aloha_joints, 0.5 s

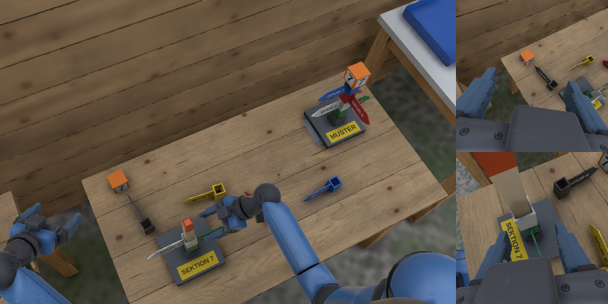R joints -1 4 90 46 -82 -78, 500 -48 196, 17 72 -68, 97 -22 1, 62. L joints 25 24 103 45 -97 -47, 623 301 418, 59 -49 -64, -64 -77 0, 94. Torso joints 776. Base. Camera 129 127 1504, 39 -23 -89, -45 -89 4
[0.444, 0.410, 1.800, 0.779, -1.700, -0.824, 1.00, -0.020, 0.069, 1.574, 0.805, -1.434, -1.356, 0.66, 0.776, 0.000, 0.000, 0.000]

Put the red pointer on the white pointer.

[0.444, 0.410, 1.800, 0.779, -1.700, -0.824, 1.00, -0.011, -0.107, 1.733, 0.710, -1.158, -1.077, 0.66, 0.776, 0.000, 0.000, 0.000]
